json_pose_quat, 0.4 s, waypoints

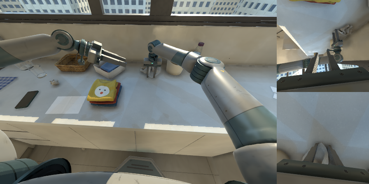R 788 -34 15, 10 -1 -99, 0 100 -1, 46. L 584 136 256, 28 -84 -47, 95 31 0, 37. Base. Head 6 48. Camera 135 10 519, 67 7 -74, 10 -99 0
{"right": {"position": [0.788, -0.034, 0.015], "rotation": [0.052, -0.001, 0.999, -0.003], "gripper": 0.046}, "left": {"position": [0.584, 0.136, 0.256], "rotation": [0.418, 0.503, 0.694, -0.300], "gripper": 0.037}, "base": [0.000, 0.000, 0.000], "head": [0.100, 0.829]}

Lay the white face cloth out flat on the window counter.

{"right": {"position": [0.788, -0.035, 0.014], "rotation": [0.051, -0.001, 0.999, 0.000], "gripper": 0.042}, "left": {"position": [0.585, 0.136, 0.256]}}
